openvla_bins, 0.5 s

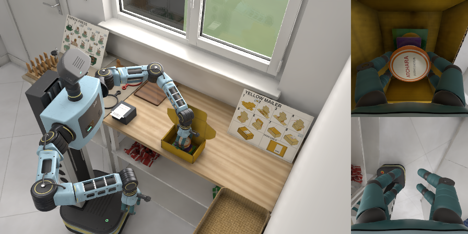R -193 398 1397, -3 69 73, -31 68 -66, 32, tips 19 -24 131, 19 24 131, -19 23 131, -19 -24 131. L 50 145 1841, -3 69 72, -54 60 -59, 62, tips 19 40 131, 19 -39 131, -19 -40 131, -19 40 131. Base. Camera 1492, 3 -69 -72

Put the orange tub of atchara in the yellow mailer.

128 128 128 128 128 128 72 128 128 128 128 128 128 128 128 128 128 128 128 128 131 132 128 128 128 108 128 128 128 128 128 128 128 128 128 128 128 128 128 128 128
